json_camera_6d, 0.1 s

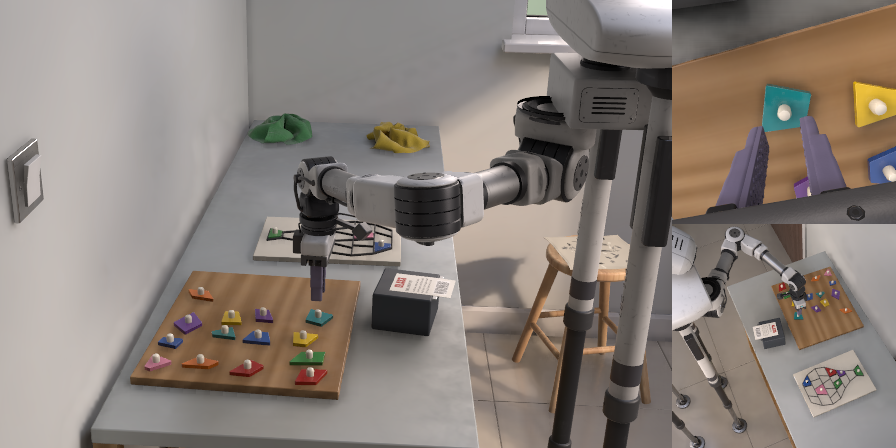R -33 122 1735, -2 92 38, -13 38 -92, 26. Base. Camera 851, 2 -92 -38
{"arm": {"position": [-0.033, 0.122, 1.735], "rotation": [0.991, 0.066, -0.118, -0.134, 0.376, -0.917], "gripper": 0.026}, "base": [0.000, 0.000, 0.000]}

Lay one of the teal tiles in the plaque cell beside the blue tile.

{"arm": {"position": [-0.033, 0.135, 1.741], "rotation": [0.991, 0.065, -0.118, -0.134, 0.375, -0.917], "gripper": 0.026}, "base": [0.000, 0.000, 0.000]}
